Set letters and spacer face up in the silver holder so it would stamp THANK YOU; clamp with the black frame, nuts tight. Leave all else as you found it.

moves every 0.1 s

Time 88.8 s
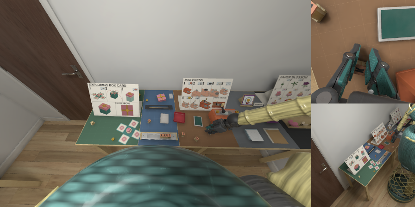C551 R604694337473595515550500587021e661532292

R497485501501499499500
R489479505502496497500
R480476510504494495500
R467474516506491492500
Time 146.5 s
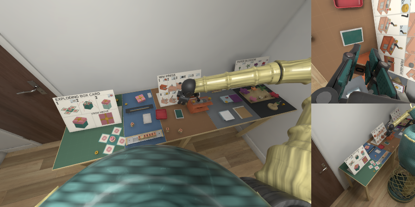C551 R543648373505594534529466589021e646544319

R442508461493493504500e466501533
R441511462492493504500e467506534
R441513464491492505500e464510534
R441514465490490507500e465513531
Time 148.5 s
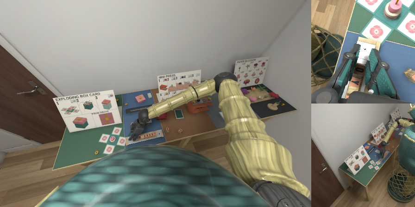C551 R454686322454585474478517596021e589591358

hold
hold
hold
R499500501
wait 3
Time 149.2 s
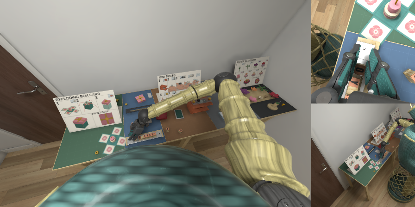C551 R454686323454585474478517596021e589591358

R501501500
R502502500e503503499
R503502501e504505498
R504502501
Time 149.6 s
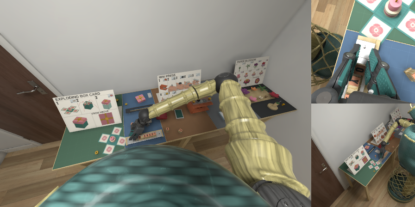C551 R455686323454585474478517596021e590591358

R504501500
R503502500
R503503500
R502504500
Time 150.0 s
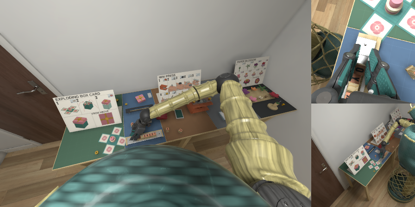C551 R456688323454585474478517596021e592591357

R500504500501500500500
R499502501502500500500
R499501500504500500500
R500501498507500501500
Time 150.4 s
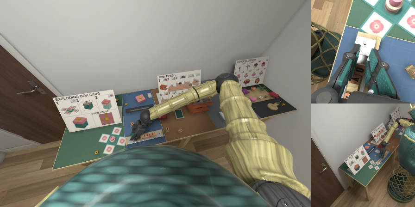C551 R456689323454586478478513597021e591592358

R501502497509500502500
R501502497510500503500
R501502497508500502500
R501502499
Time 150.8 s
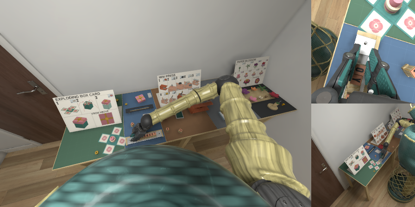C551 R457689322452587489478500598021e593594357

R501502499
R501503499500500500500
hold
hold
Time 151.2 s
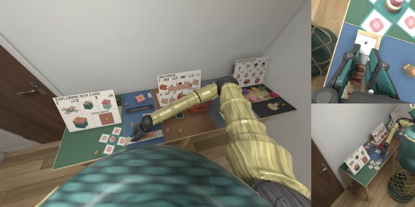C551 R457690322451587489478500598021e593595356

hold
R500501500500500500510
R500501500500500500509
hold
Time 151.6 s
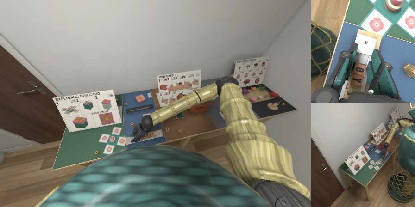C551 R457690322451587489478500598030e593596356

hold
R500497500
R500491500e502496500
R502485501502499499500e503491501
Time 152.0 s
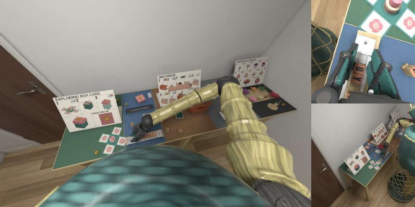C551 R457688322451587489478500598030e594595356

R507482505507497497500
R516482512513495493500
R528486519519492489500
R539492527522490486500e501458503
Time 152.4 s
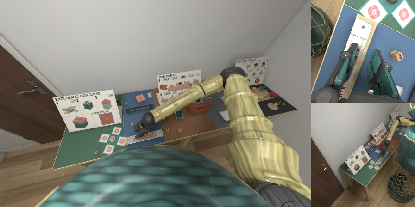C551 R467681328462593505468481593030e594582358

R549497532522490483500e504457501
R555501532517490482505e508459498
R557505531509492483500e511462494
R559507525502494484503e516463492
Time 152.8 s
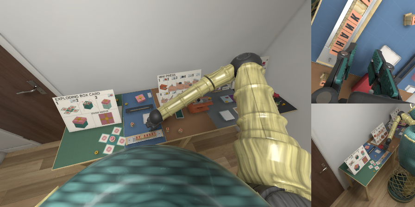C551 R490681341484596521450474583037e598565356

R562508518497495485500e520467489
R564507509495494486500e522470487
R564505499495492487500e526474485
R563501491496490489500e528476482
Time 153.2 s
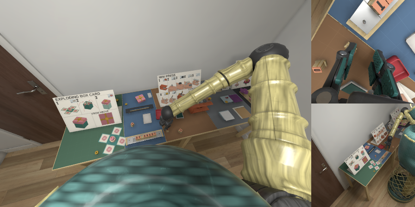C551 R518684343500599514438489577038e609553350

R560500484498488490500e528480481
R554499482500488491503e522482483
R544499483501489492500e519487486
R533501486501490493500
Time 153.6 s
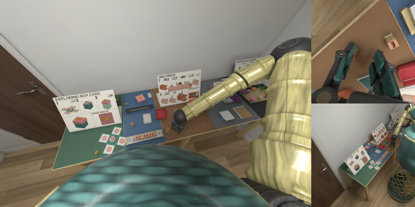C551 R539684336509598515424497565041e620545342

R522504490501493494500
R513505494501495495500
R506503497
hold
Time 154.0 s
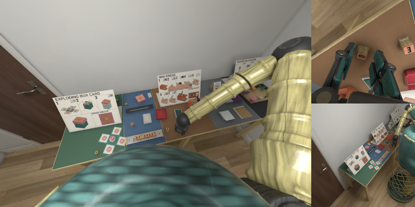C551 R544685334513598517420500560041e621545341

hold
R499500500
R499503500500500500497
R499509500
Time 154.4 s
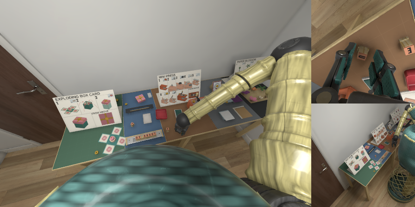C551 R544686334513598517420500561038e621545342

R499514500500500500497
R499516500
R499515500
R499513500e501513503
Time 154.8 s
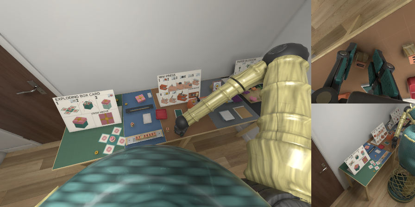C551 R544693334513598517420500561036e619551344

R499508500
R500504500
hold
hold
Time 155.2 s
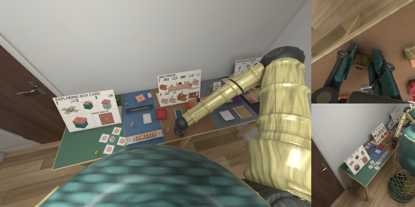C551 R544695334513598517420500561036e619553344

hold
hold
R500500500500500500480
hold
hold
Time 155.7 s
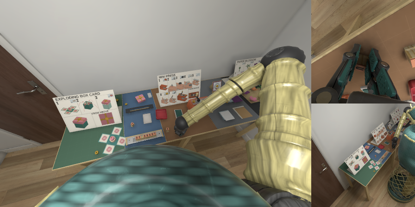C551 R544695334513598517420500561021e619553344

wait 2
R499499499500500500495
hold
R500500500
hold
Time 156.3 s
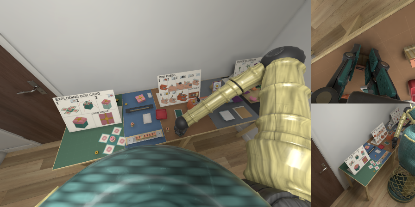C551 R544695334513598517420500561021e619553344

hold
hold
R499492500500501500500
R498484501
R492479507501505502500
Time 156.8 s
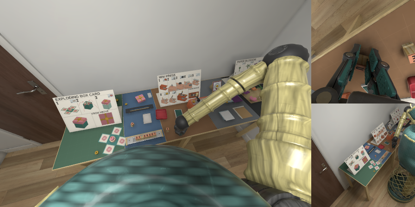C551 R544692334513598517421500561021e620550344

R483477515502509504500e504488495
R470477523503512507500e501495498
R458478527505514510500
R447481522505514513500
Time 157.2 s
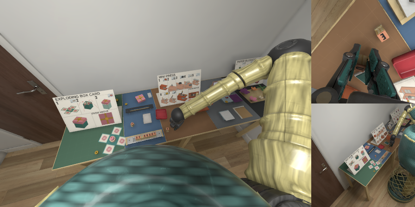C551 R531681343506598520433489574021e619547343

R438485513505512514500e485517513
R435489501504508514500e478525516
R434493491503505513500e472526519
R435496482501504510500e460526522
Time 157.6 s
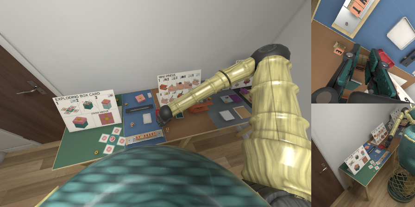C551 R504676345491596525448474581021e608555351

R436498477498504507500e451523523
R436500474495504503500e441521523
R439502472492506499500e437521521
R442503473489508493500e432523518
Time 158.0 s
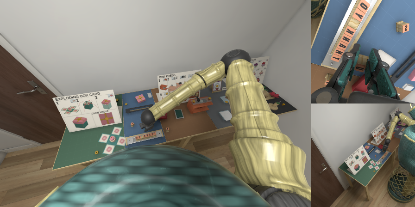C551 R477676334488597519455477587021e583564361

R445504474486510488500e424521513
R448506475484512483500
R453509477484513479500e420521503
R466514482488511482500e440526499
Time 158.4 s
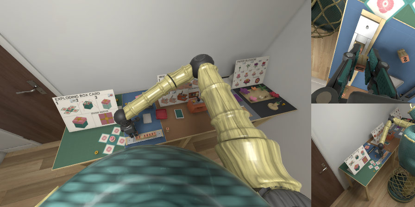C551 R454678324514599497470508595021e549572365

R481520489493508489500e463525497
R494520496497504496500
R500516499499501499500
R500509500
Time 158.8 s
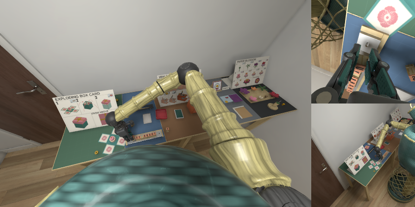C551 R449686321524596488478517596021e538581364

R499503500
hold
hold
hold
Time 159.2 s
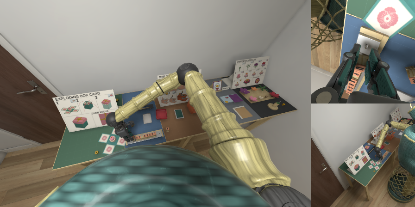C551 R449687321524596488478517596021e538581364

R500500501
R501501501
R502502500
R502502500
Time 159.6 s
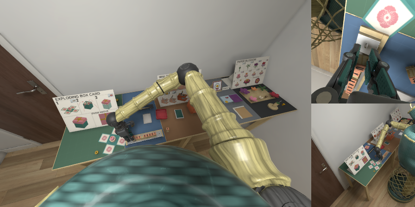C551 R450688321524596488478517596021e539581364

R501502500500500501500
R501503500
R501504499
R501504500
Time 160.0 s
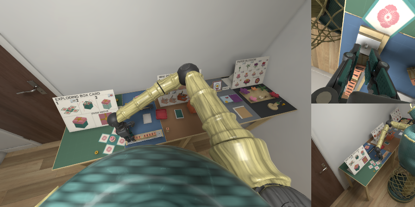C551 R450689321523597488478517596021e539582364

R500502501501500500500
R500501501503500501500e500499500
R500501499507500502500e498497500
R500501498509500502500
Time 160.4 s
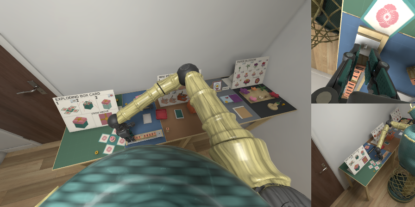C551 R450690321521597493478512597021e539582364

R500502497510500502500
R500502497508500502500
R501502498505500501500
R501502499
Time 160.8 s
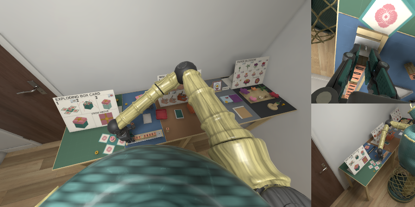C551 R451691320519598505478500598021e536579364

R500502499
R500502499
R500501500
R500501500
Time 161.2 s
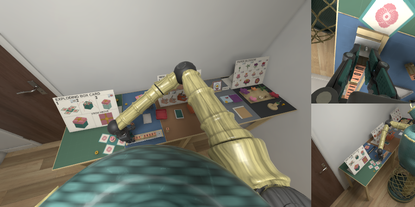C551 R451692320520598505478500598021e535579364

hold
hold
R500501500500500500510
R500501500500500500509
hold
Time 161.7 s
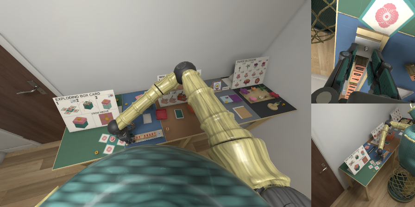C551 R451692320520598505478500598031e535579364

hold
R500497499
R500491499e505498501
R501485502501500501500
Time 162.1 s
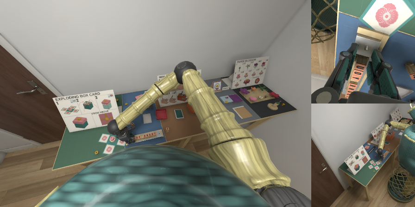C551 R451691320519598505478500598030e536579364

R505481507503500504500
R512481516506501508500
R522485527510502514500e550484503
R532489537513503518507
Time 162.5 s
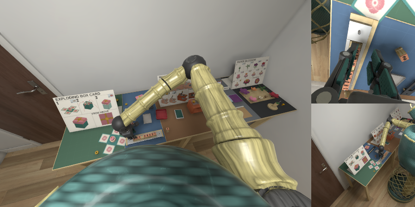C551 R456683327508599514480488597030e549571365

R539493543513504520500e567468497
R542494545512505519517e558458492
R544495544508507515500e565474488
R548496543503508510512e572489484
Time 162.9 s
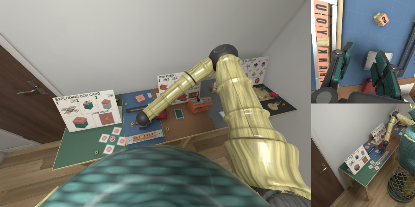C551 R474680346484594531494468594048e577558362

R552496543499509504500e564489482
R553495542496509499508
R549492542496509496500
R547489543497507495500e529473483
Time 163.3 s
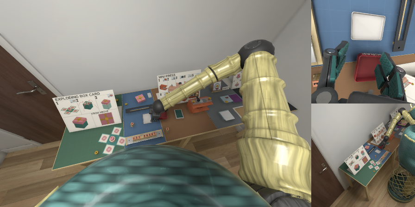C551 R496678364486594530507471595066e600550354

R545488544499505495500e526476484
R542488544501503496500e522480485
R534490538503502497500e518486488
R524493530503501498500
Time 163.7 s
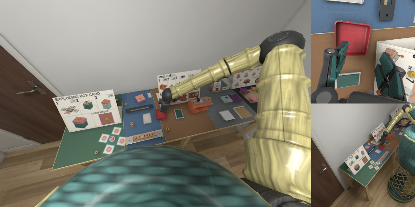C551 R514673382492595531511470595066e610542347

R516499521503501499500
R510503512503501500500
R505503506
hold
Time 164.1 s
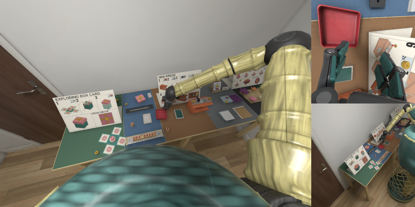C551 R520673389493594534511467594066e613542345

hold
hold
hold
B500500502
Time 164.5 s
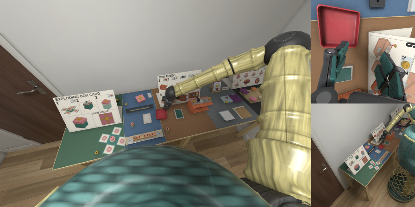C551 R520674389493594534511467594066e613542346

B500500511
B500500527
R497500500 B500500542
B500500555
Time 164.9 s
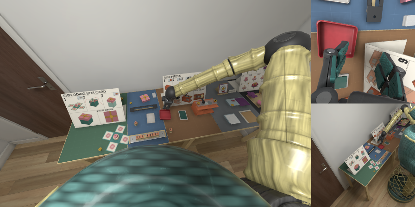C551 R519673389493594534511467594066e613542346

B500500564
R498499500 B500500567
B500500566
B500500560
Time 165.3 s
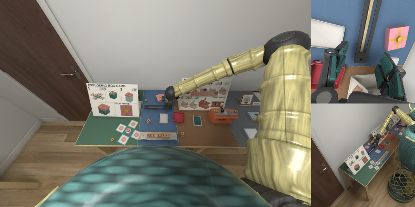C551 R519673389493594534511467594066e609542349

B500500549
R501500499 B500500535
R502500499 B500500519
hold
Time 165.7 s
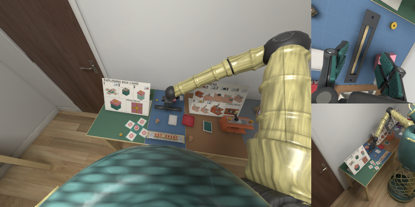C551 R520674389494594534511467594066e613542346

R502499500
hold
hold
R500500500
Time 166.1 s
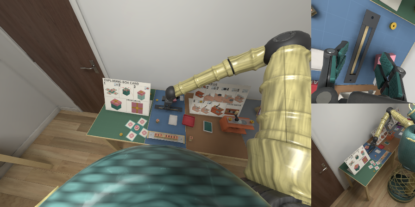C551 R520673389493594534511467594066e613542346

R506500501497500499500
R513502502493500498500
R522511506489501496500e498496500
R530522510486502496500e499506502
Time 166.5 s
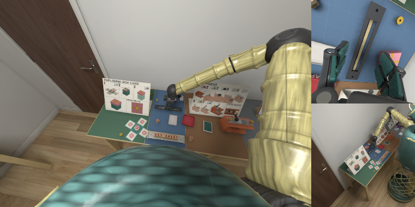C551 R524674390495596528511473596066e612540345

R533526512484503497500e504514502
R531524512484504498500e506520502
R520520508488503499500
R510516504492501500500
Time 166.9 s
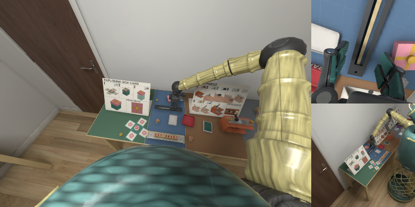C551 R538686395500600503515497599066e614547346

R503509501
hold
hold
hold
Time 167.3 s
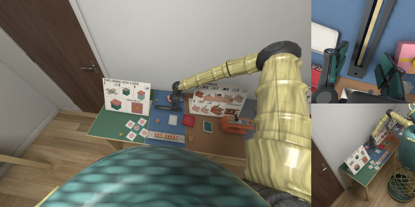C551 R539689395500600500515500599066e614550347

R500505500
R499511500500501500500
R498515500
R499515500e496511504
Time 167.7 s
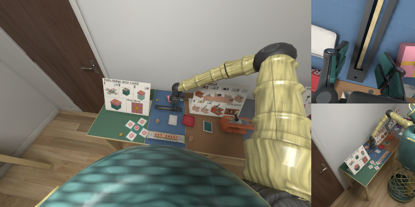C551 R539693395500600500516500599066e613552348

R499512500e497510503
R500509500e498507502
R500505500e497503502
R499501500e499502501
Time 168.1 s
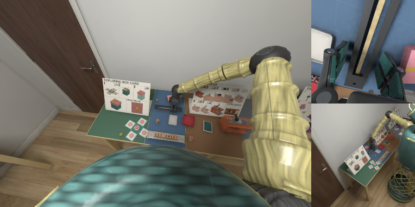C551 R539697395500600500516500599066e612555349

hold
hold
R500500500500500499475
hold
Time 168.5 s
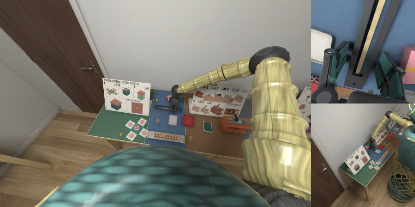C551 R538697395500600500516500599060e611555349

R499499500500500500500
hold
hold
R500500500500500500493
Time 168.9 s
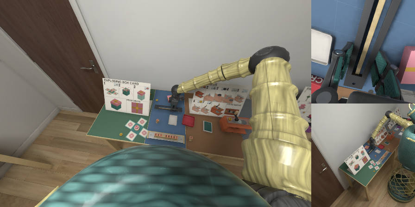C551 R538697395500600500516500599047e611555349

hold
hold
R500492500500499500500
R500484499500497500500
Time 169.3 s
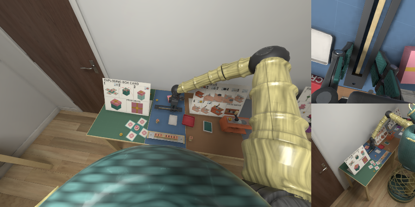C551 R538696395500600500515500599047e612554349

R498477496502489500500e508485493
R495475491504479500500e511484491
R492474485506470500500
R490476480507464500500
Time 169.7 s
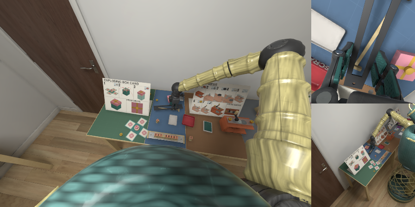C551 R537686392500600506486494599047e615546346

R486478477508461498500e501476493
R483480475508460497500e495479496
R478484472506459495500e488477500
R473486470503459494500e477478505
